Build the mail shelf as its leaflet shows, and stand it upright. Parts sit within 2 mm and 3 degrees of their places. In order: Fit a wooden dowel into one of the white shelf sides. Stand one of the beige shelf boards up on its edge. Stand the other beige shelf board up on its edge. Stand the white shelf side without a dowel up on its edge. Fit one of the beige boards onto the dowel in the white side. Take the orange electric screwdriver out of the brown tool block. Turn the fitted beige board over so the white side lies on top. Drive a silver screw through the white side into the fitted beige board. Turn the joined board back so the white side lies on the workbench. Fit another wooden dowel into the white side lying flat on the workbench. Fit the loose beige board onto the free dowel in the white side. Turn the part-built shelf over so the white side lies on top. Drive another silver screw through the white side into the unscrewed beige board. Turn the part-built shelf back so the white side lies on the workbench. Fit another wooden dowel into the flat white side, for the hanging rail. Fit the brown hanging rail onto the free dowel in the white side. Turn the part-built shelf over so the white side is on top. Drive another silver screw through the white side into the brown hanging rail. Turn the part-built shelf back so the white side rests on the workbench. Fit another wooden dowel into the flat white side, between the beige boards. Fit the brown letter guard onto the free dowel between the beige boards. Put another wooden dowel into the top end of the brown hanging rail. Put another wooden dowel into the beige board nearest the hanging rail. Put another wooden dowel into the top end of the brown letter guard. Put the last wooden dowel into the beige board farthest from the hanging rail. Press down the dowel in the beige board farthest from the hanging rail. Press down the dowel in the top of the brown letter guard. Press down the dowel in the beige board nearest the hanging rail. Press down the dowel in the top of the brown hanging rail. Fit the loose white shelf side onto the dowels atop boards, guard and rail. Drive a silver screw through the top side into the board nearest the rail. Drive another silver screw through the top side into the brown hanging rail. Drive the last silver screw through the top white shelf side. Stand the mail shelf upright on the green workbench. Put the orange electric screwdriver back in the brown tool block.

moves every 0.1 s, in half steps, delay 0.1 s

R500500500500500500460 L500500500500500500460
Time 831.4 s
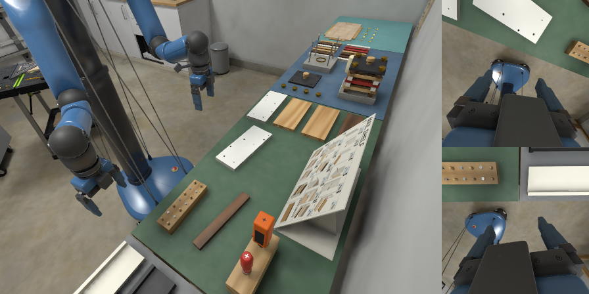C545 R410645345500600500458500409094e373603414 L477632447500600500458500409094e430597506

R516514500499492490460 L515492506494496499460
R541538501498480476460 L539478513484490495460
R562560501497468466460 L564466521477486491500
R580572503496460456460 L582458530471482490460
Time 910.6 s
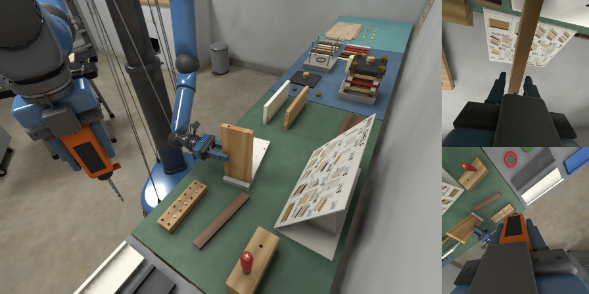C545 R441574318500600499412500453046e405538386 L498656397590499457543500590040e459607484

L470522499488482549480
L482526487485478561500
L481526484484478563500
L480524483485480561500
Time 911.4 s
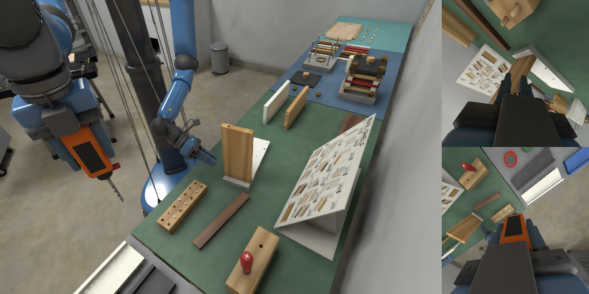C545 R441574318500600499412500453046e405538386 L485665394575562475500537593020e459607484

L473518482487480562500
L473518482487480562500
L472516484487480562500
L471512486487478562500
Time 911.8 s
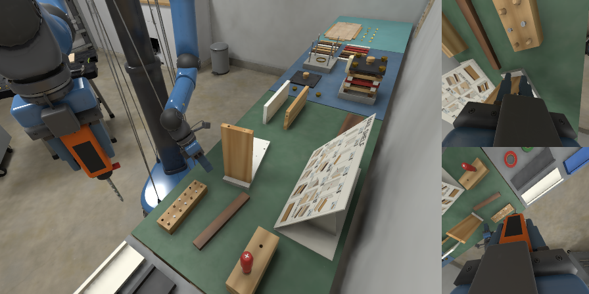C545 R441574318500600499412500453046e405538386 L479670390542588477467539586020e462607483

L470510485485478561500
L469508482484478560500
L466506483484478560500
L463502483482478559500
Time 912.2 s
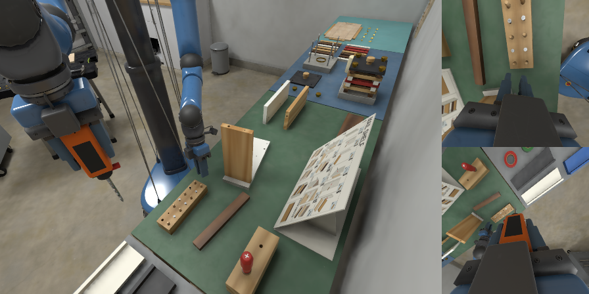C545 R441574318500600499412500453046e405538386 L473672386503595470438525574020e465607483

L465500484482476554500
L470500487486480543500
L476500493489486531500
L488500497493492517500
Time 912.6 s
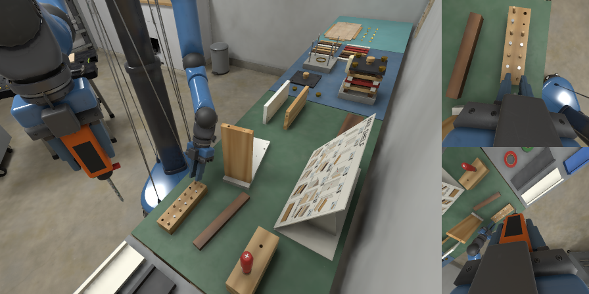C545 R441574318500600499412500453046e405538386 L466673383474587458421506561020e467608485

hold
hold
L496516502
L495532501
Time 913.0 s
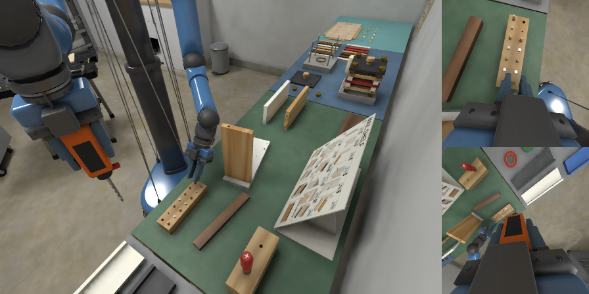C545 R441574318500600499412500453046e405538386 L464673382468582453418500557020e467608486

L497532501
L499524502
L501512503
hold
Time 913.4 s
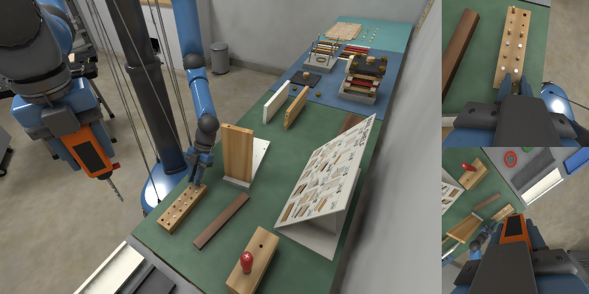C545 R441574318500600499412500453046e405538386 L463680382468582453418500557020e467607485

L499500502
L499500502500500500480
hold
hold
hold
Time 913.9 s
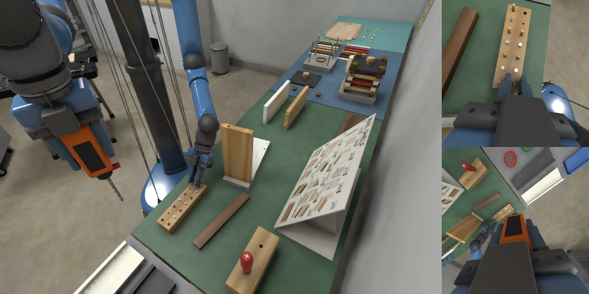C545 R441574318500600499412500453046e405538386 L463680382468582453418500557020e467607485

hold
hold
hold
hold
L499478502
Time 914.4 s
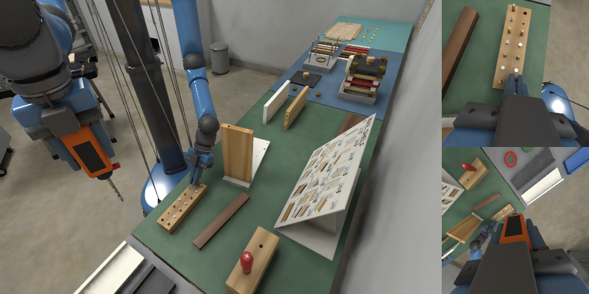C545 R441574318500600499412500453046e405538386 L463680382468582453418500557006e467607484

L500460504
L503456518498498499500
L512462535495496497500
L526482562491492495500
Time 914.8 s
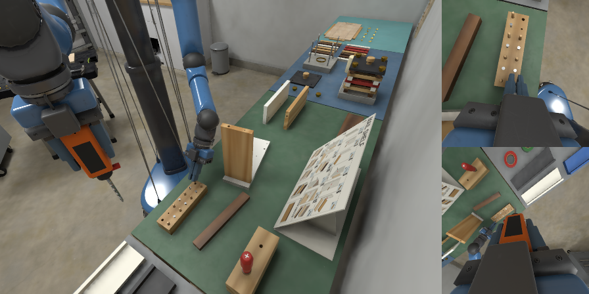C545 R441574318500600499412500453046e405538386 L463675383468582452418501557006e467608488

L542502583490488494500
L560512588490486494500
L574514580494484494500
L583514567499486497500
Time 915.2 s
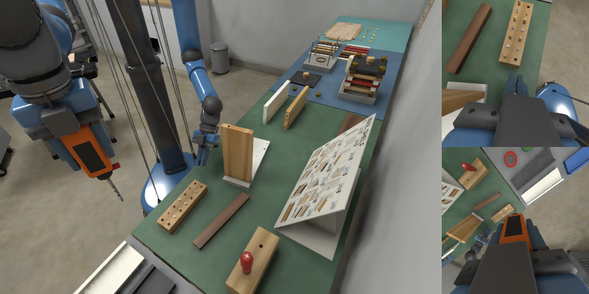C545 R441574318500600499412500453046e405538386 L473672400476579444413508549006e462609507

R500498500 L591514558504486500500
L594514553507486504500
L595512551509488508500
L596508549508490510500
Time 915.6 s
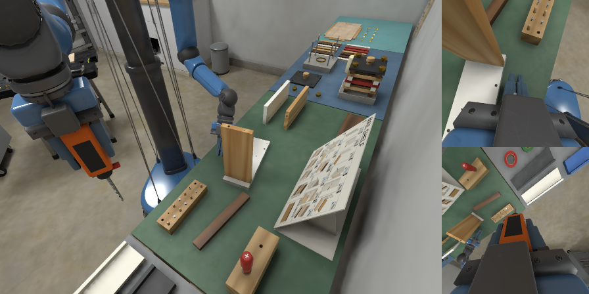C545 R441574319500600499412500453046e405538386 L490675412481580443409508541006e458609510

L591506546508490507500
L573506538505492503500
L550506529503494502500
L526502515
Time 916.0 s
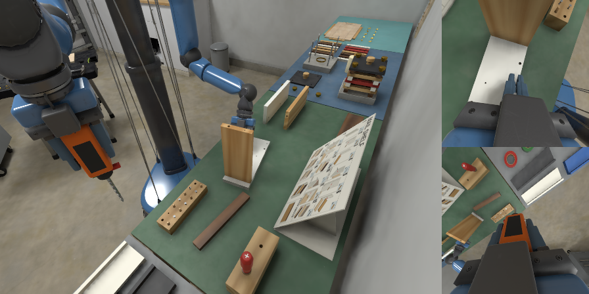C545 R441574318500600499412500453046e405538386 L511677423481582445406500533006e462609504

hold
hold
hold
L504512498
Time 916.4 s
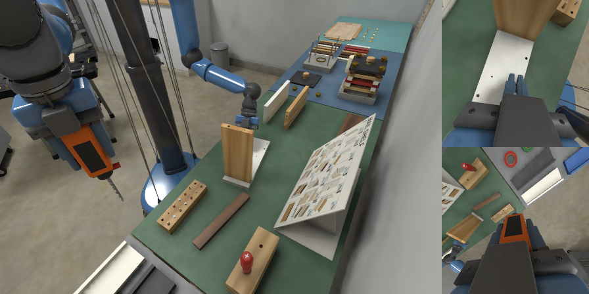C545 R441574318500600499412500453046e405538386 L514677425481582446405499532006e463609503

L504524498499500497500
L501524498
L500518500
L500508500
